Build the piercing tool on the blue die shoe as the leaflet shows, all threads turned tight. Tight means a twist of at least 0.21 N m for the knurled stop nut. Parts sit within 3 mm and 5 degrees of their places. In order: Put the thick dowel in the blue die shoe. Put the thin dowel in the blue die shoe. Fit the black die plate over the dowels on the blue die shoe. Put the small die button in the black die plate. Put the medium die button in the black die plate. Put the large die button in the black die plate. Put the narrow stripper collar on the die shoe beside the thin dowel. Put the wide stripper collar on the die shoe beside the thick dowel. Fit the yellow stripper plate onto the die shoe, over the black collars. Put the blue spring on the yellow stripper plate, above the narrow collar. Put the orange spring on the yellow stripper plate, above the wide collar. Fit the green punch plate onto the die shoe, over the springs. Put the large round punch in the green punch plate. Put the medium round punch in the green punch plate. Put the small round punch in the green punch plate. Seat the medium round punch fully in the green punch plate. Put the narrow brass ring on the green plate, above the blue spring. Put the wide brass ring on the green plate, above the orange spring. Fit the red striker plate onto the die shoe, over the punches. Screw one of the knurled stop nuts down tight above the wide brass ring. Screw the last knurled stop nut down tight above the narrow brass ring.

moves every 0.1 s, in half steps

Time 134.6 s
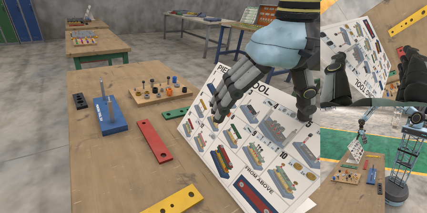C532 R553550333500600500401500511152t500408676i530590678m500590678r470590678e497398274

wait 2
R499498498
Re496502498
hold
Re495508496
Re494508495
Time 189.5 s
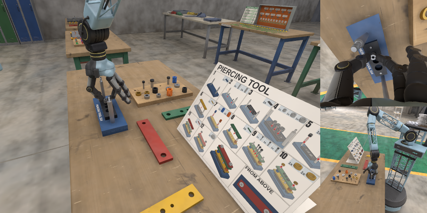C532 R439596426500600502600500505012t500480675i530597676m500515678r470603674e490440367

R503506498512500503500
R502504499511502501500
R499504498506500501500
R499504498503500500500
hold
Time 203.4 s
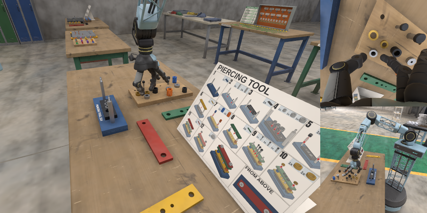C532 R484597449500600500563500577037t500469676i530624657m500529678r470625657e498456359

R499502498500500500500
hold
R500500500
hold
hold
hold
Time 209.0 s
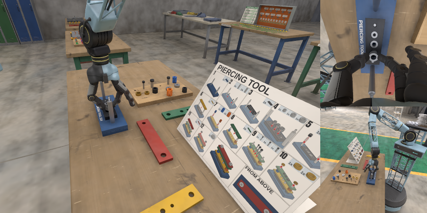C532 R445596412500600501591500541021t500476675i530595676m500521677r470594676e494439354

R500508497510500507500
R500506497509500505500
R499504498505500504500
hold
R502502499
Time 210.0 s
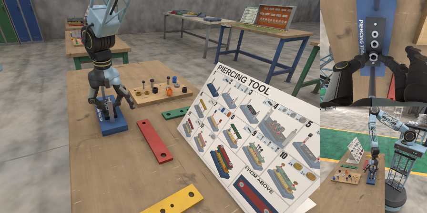C532 R446598411496600506591501541021t500476675i530595676m500521677r470594676e496441349

R498500504491500495500
R498502504492500496500
R498502501493500498500
hold
hold
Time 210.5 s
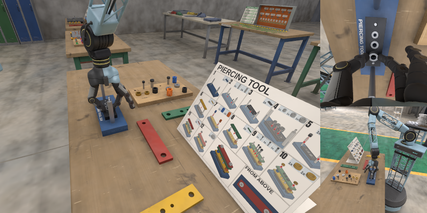C532 R445598412499600499591501541021t500476675i530595676m500521677r470594676e494440355

R500500500
hold
hold
R500500500500496500500t500504499m500494499
Rt500501500m500499500
Rt500499500m500501500
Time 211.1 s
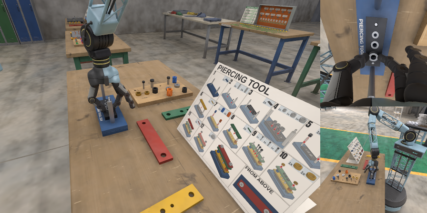C532 R445598412499600499590501543022t500476676i530595676m500521678r470594676e494440356

R500500500500504500500e505506494
R500498500t500499500m500501500
R500494500t500499500m500502500
R500492500t500495500i500510495m500505500r500510495
R500488500t500494500i500517491m500506500r500517491
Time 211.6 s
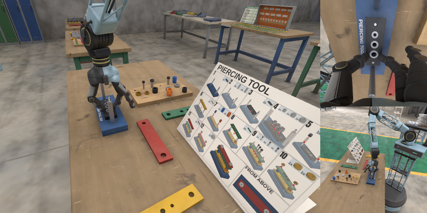C532 R445597412499600499591501541026t500474676i530596675m500523678r470596675e494440355

R501478502i500517490m500505500r500517491
R505470504i500516489r500516490
R517464512i500514489r500514490
R534462522i500511492r500511491
R554466534i500507495r500507494e502488473
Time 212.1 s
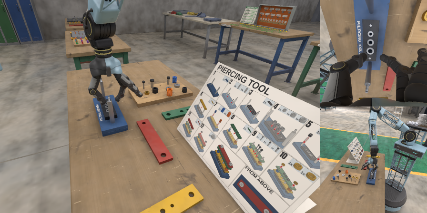C532 R449589414499600500591501542036t500469676i530621660m500528678r470621661e492433351

R570474542i500503497r500504496
R581482549
R583488552500502500500i500501499
R584492554i500505496
R587496554i500505496
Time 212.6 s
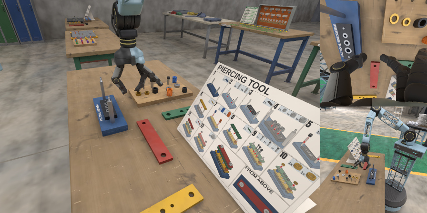C532 R471584427499600499591502541036t500469676i530622659m500528678r470624657e495436347

R588500556
R587502554502502499500
R586502552
R586504552
R586504555502502496500
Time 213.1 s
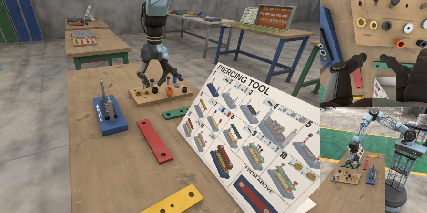C532 R495584442498600499592502540036t500469676i530624658m500528678r470624657e499447350

R586504555
R586504555
R587506554
R586510552
R579514550
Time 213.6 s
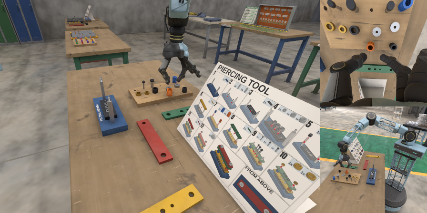C532 R519586457499600500592501539036t500469676i530624658m500528678r470624657e500461358

R570518545
R559524538
R541530527
R522532516
R510526507
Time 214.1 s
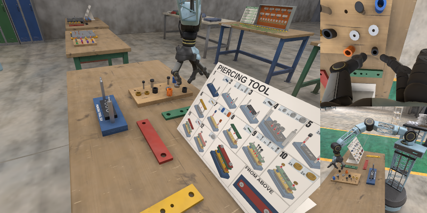C532 R532593466499600500592501539036t500469676i530624658m500528678r470625657e499475367

R504518502
hold
R497502500
hold
hold
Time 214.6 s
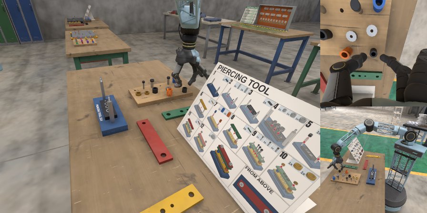C532 R533595466500600500592500539036t500469676i530624658m500528678r470625657e498476368

hold
R500510500t500502500i500501499m500498500r500500501
R502520499t500505499i500498501m500494499r500496504
R500526500t500501500i500502498m500500501r500500501
R500524500
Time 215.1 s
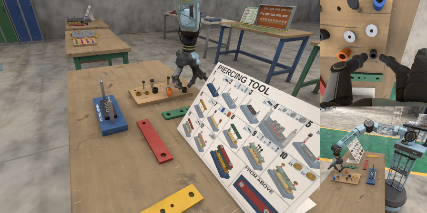C532 R533599466500600500592500539030t500471676i530620661m500525677r470623659e498479369

R500518500i500505496m500503501
R500512500i500505496
R500506500i500503497
R499502498i500501499r500502498
Ri500501499
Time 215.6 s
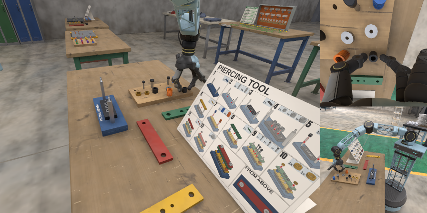C532 R533602466500600500592500539034t500471676i530623658m500528678r470623658e498481369

hold
Rt500502500i500502498m500497500r500502498
Rt500505500m500494500r500502498
hold
Rt500505500i500502498m500494500
Rt500505500m500494499
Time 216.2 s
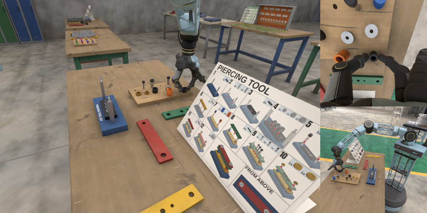C532 R533602466500600500592500539024t500475676i530622659m500522678r470622659e498481369

Rt500505500m500494499
Rt500501500m500497499
Rt500503499i500501499m500493498r500501499
Rt500506498i500497502m500489496r500497502
Rt500507497i500493506m500487495r500493506
R500498500t500508497i500492506m500487495r500492506
R500488500i500494505r500494505
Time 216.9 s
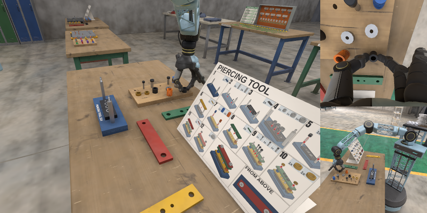C532 R533602466500600500592500539019t500477676i530614666m500519678r470615666e498481369

R497474500i500495504r500495504
R486460495i500494504r500494504
R472452494i500496503r500496503
R453448488
R435450482
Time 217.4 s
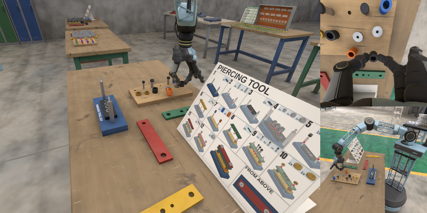C532 R527592465500600500592500539019t500477676i530606672m500519678r470606672e499470365

R420452478
R409454477
R402458475
R399462474
R400466476498498501500
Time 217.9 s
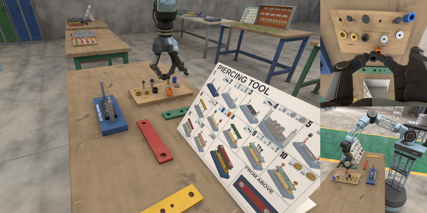C532 R503580458501600501592499539019t500477676i530607671m500519678r470607671e497452358

R400468476
R398468475
R396470474
R396472474500498503500
R398472475
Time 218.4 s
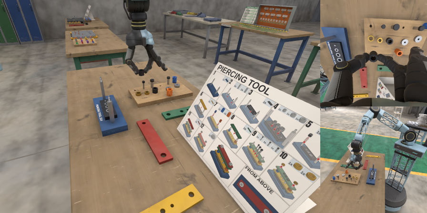C532 R475572451501600501591499540019t500477676i530607671m500519678r470607671e492436357

R399472474
R398472475
R398476475
R399480474
R409486477
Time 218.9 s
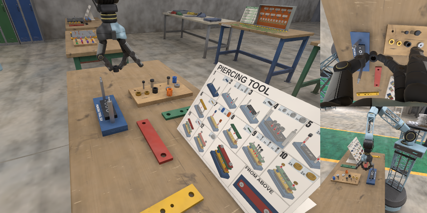C532 R447565443501600501591499541019t500477676i530607671m500519678r470607671e484424360

R420496481498498501500
R439510486
R460520491
R481522495
R493518498
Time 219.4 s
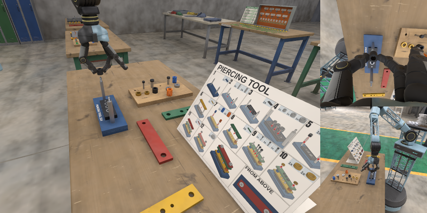C532 R433568440501600500591499542019t500477676i530607671m500519678r470607671e480423367

R500510500
hold
R500500500
hold
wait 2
R499500498501500502500
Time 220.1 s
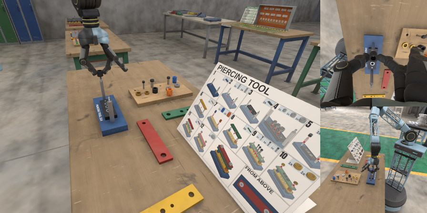C532 R433570440500600500591500541019t500477676i530607671m500519678r470607671e480424368

R499504498
R502508499
R500512500
R500516500
R500518500
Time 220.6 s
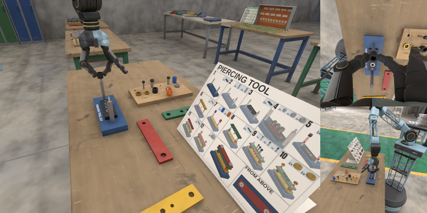C532 R433572440500600500591500541019t500477676i530607671m500519678r470607671e481426368

R500518500
R500516500
R499514498
R499514498
R500518500
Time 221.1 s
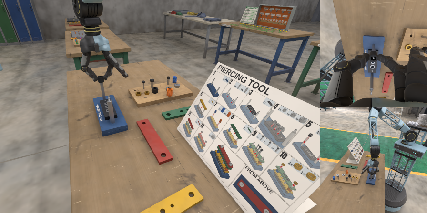C532 R433577439500600500591500541019t500477676i530607671m500519678r470607671e482428371

R500522500
R500532500
R500540500
R500548500
R500550500
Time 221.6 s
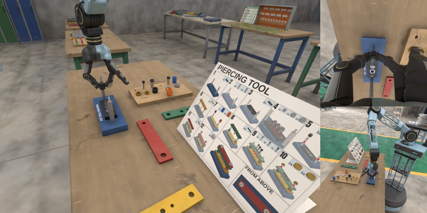C532 R433587440499600500591500541019t500477676i530607671m500519678r470607671e483435375

R499550498t500508497m500488496
R500546500502500499500
R500542500
R500534500
R500524497
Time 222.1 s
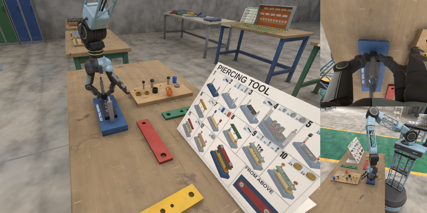C532 R433599440500600500591500541019t500477675i530607671m500520678r470607671e483444381

R502516499
R500506500
R500502500
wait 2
R500500500
hold
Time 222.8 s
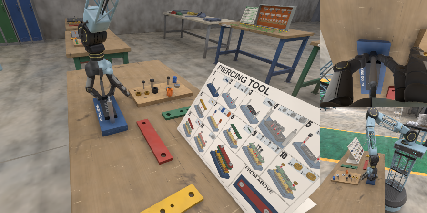C532 R433601440500600501591500541019t500477675i530607671m500520678r470607671e483445382

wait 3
R500500500
hold
hold
Rm500489497
R500500500500496500500t500504499m500495499
R500502500t500499500m500499500
Rm500500499
R500500500500504500500t500499500m500501500
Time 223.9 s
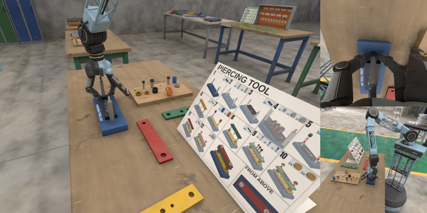C532 R433601440500600501590500543022t500476676i530607671m500521678r470607671e483445382

R500498500t500499500
R500494500t500498500m500502500
R500492500t500494500i500502499m500506500r500502499
R500488500t500492500i500508494m500509500r500508494
R500478500i500511492m500507500r500511492
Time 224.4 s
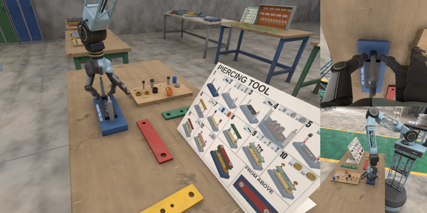C532 R433599440500600501591500541034t500470676i530610669m500528678r470610669e483444381

R500464500500498500500t500497500i500512491r500512490
R499450498498490501500t500499500i500510492r500510492
R500438500498478501500i500507494
R500422500500468500500i500505495e498454461
R501408502500458500500r500505496
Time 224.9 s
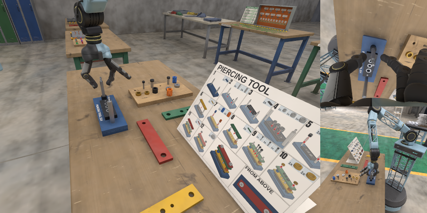C532 R433582440500600501581499558039t500468676i530622660m500530678r470622660e482433374

R510402503498450501500i500503497
R520402510498444501500i500505496e511464436
R541418517498440501500r500502498e544516426
R562438525498438501500i500504496e568566427
R579472530498440501500i500501499e559576449
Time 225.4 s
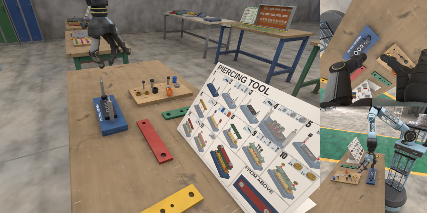C532 R444560444499600501538499592039t500468676i530625657m500530678r470622659e490431356

R584502534498440501500r500503497e539564475
R580522535499440498500e528558491
R577532531499442498500
R557526522500458497500
R529514511502480499500
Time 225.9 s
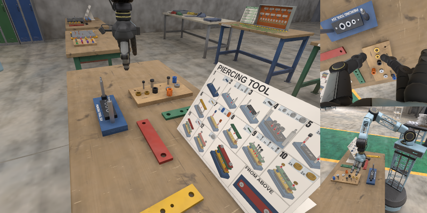C532 R463565451499600500491500600039t500468676i530625657m500530678r470622659e497446353

R511506504502490499500
R510506503502492499500
R512508506500492500500
R512506506499492498500
R512506506500492497500
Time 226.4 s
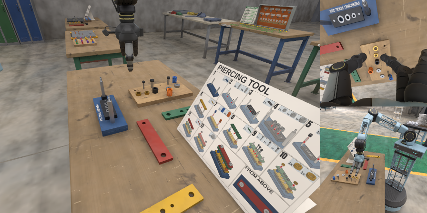C532 R465567453500600500483500599039t500468676i530625657m500530678r470622659e498449353

R511506504502490499500
R511506504500490500500
R511504504500492500500
R508508504500492500500e512534493
R505508504500490500500e528584481
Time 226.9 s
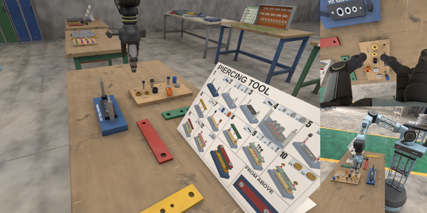C532 R468568454500600500475500597039t500468676i530625657m500530678r470622659e500453353

R510508503500492500500e534612472
R516504501e526608472
R510502500500498497500e513566485
hold
hold
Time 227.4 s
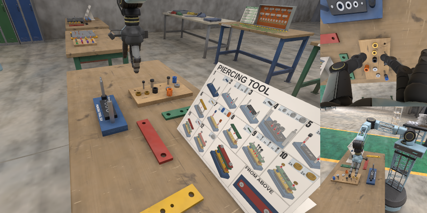C532 R471569454501600500472500596039t500468676i530625657m500530678r470622659e505474347

hold
hold
hold
R500500503
R501502504502502499500
R503506508504502495500
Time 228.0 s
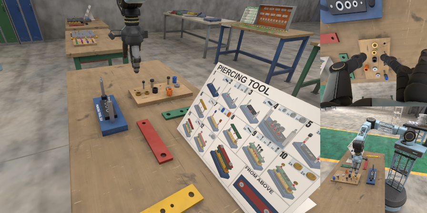C532 R471569455501600501472500596039t500468676i530625657m500530678r470622659e505474347

R504510512504502492500e496486511
R505512516505502491500e494480515
R506514518506502488500e493484518
R509514521509504485500e491482522
R508516527512504486500e490472520
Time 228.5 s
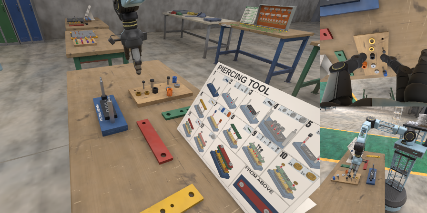C532 R473573459511599506475497597039t500468676i530625657m500530678r470622659e503470352

R508516529513502485500e488472524
R507516532515500483500e487472525
R507514535518498481500e485468527
R505512536519498483500e482466532
R502510539521496484500e478458534
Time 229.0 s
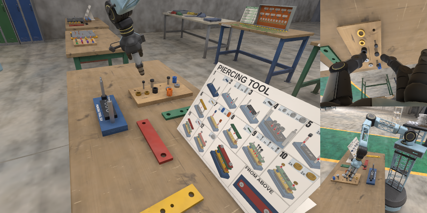C532 R475577469526595520474487596039t500468676i530625657m500530678r470622659e499461360

R499510538522494486500e476458534
R496506541523492487500e474456532
R493504543523488490500e471456535
R490504543522486493500e470456536
R487506543523484497500r500504496e467456536
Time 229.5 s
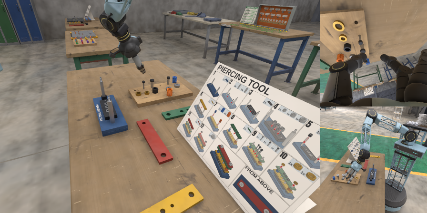C532 R474579481533585541464472589039t500468676i530625657m500530678r470622659e492450371

R486504541521480501500e466456534
R485504537517478502500e466458531
R487504533514478505500e466462531
R489504529509478508500e466466528
R493504523505476509500e468468524
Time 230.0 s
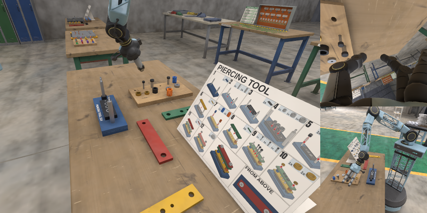C532 R470581491520579558449458575039t500468676i530625657m500530678r470622659e482439380

R498504517502476509500e468470524
R500502510498478507500e468472524
R501504504493478508500e467472523
R505502496491480507500
R509502488488480507500
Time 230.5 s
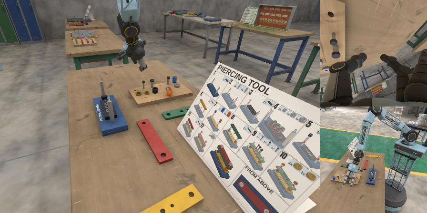C532 R469582494502582557437456565039t500468676i530625657m500530678r470622659e474432386

R511500481484482505500
R516498478481484505500e458472527
R516496475480484503500e463476524
R526494468477486500500e466476521
R529490465476490498500e466478521
